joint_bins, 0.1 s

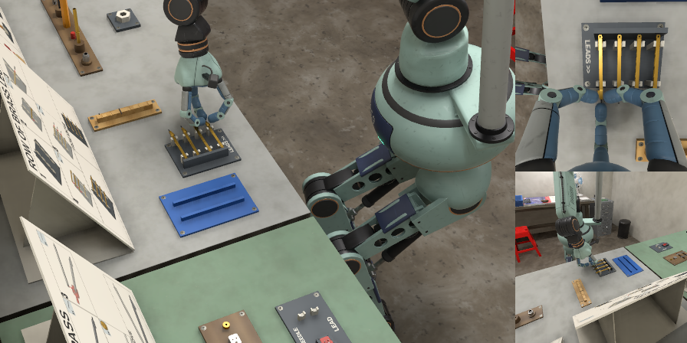R joints 2 26 104 28 50 -7, 439 71 821, -10 35 -93, 96 -23 -19, 11, tips 0 -13 133, 11 7 133, -13 7 133. Torso joints 174. Camera 614 1378 2005, -15 -69 -71, -98 18 4

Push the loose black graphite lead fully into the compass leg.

128 128 128 128 128 128 14 128 128 128 128 128 128 128 128 128 128
